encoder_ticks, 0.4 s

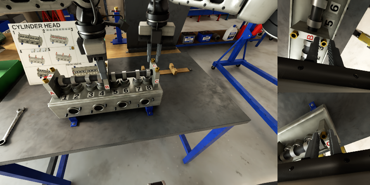R joints 107 27 -98 78 -75 93 63, 512 -134 202, 0 0 -100, -23 -97 0, 21. L joints 112 20 -101 89 -69 88 -19, 449 53 202, 0 0 -100, -100 -8 0, 21. Torso joints 379. Base. Head -9 46. Camera 119 -13 434, 69 -11 -72, -16 -99 0
3262,2359,937,2931,1191,3110,2767,21,3319,2281,900,3060,1258,3047,1829,21,379,0,0,2048,1943,2572

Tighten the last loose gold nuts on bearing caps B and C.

3233,2359,982,2929,1159,3138,2152,21,3369,2273,833,3063,1309,3000,2433,21,380,0,0,2048,1943,2572
